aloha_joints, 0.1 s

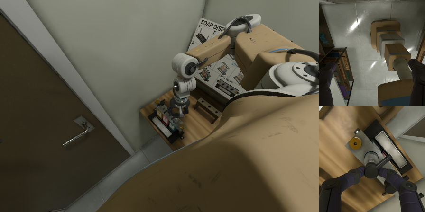R joints 84 56 -111 129 -71 -20 114, 257 -328 1036, 1 -1 -100, 69 72 0, 16, tips 0 -17 146, 0 15 146. L joints 143 20 -121 96 -84 56 -119, 332 230 1363, -18 0 -98, 0 -100 0, 126, tips 0 75 146, 0 -74 147. Torso joints 725. Base. Head -40 55. Camera 70 -48 1583, 44 -37 -82, -64 -77 0
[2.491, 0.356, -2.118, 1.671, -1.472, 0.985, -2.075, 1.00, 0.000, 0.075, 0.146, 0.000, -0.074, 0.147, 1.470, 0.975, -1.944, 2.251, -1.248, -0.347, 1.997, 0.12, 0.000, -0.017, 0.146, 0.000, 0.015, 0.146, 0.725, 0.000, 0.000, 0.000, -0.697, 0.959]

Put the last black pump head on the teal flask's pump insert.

[2.491, 0.356, -2.119, 1.670, -1.472, 0.986, -2.076, 1.00, 0.000, 0.075, 0.146, 0.000, -0.074, 0.147, 1.452, 0.970, -1.948, 2.238, -1.234, -0.362, 1.985, 0.00, 0.000, -0.007, 0.142, 0.000, 0.000, 0.140, 0.725, 0.000, 0.000, 0.000, -0.697, 0.959]
